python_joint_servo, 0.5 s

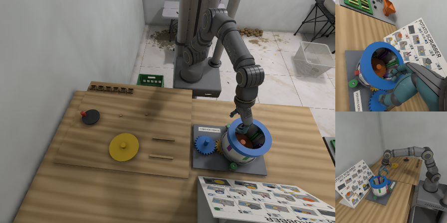R joints -33 16 -18 80 7 63 -16, 496 159 1037, -21 -19 -96, 84 46 -27, 44, tips 13 11 104, 20 67 105, 5 68 105. Torso joints 479. Base. Camera 830 -87 1621, -53 -4 -85, -8 100 0
arm.servo_j([-0.580, 0.279, -0.316, 1.400, 0.123, 1.107, -0.272])
arm.gripper.move(0.044)
arm.move_thumb(0.013, 0.011, 0.104)
arm.move_index(0.020, 0.067, 0.105)
arm.move_middle(0.005, 0.068, 0.105)
torso.move(0.479)
base.move(0.000, 0.000, 0.000)

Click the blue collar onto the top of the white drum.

arm.servo_j([-0.597, 0.299, -0.264, 1.480, 0.225, 0.751, -0.249])
arm.move_index(0.020, 0.068, 0.105)
arm.move_middle(0.005, 0.067, 0.105)
